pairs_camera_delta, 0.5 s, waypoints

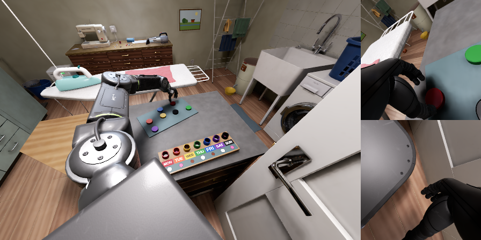R 168 894 543, -31 88 37, 67 -8 74, 81, tips 13 -10 103, 18 89 104, 3 90 105, -11 90 102, -24 88 86. L -53 -151 860, 0 68 73, -53 62 -58, 47, tips 13 -9 105, 20 -70 105, 5 -69 105, -8 -34 55, -18 -33 50. Base. Head 48 47. Camera 1362, 0 -68 -73

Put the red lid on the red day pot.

R: position x=+0 y=+0 z=+0 rotation rx=+0.1 ry=+0.0 rz=+0.0 thumb thumb_x=+0 thumb_y=+0 thumb_z=+0 index index_x=+0 index_y=+0 index_z=+0 ring ring_x=+0 ring_y=+0 ring_z=+0 | L: position x=-2 y=+23 z=+26 rotation rx=+0.2 ry=-0.2 rz=+0.1 thumb thumb_x=+0 thumb_y=+0 thumb_z=+0 index index_x=+0 index_y=+0 index_z=+0 ring ring_x=+0 ring_y=+0 ring_z=+0 little little_x=+0 little_y=+0 little_z=-1 | base forward=+0 left=+0 turn_left=+0.0
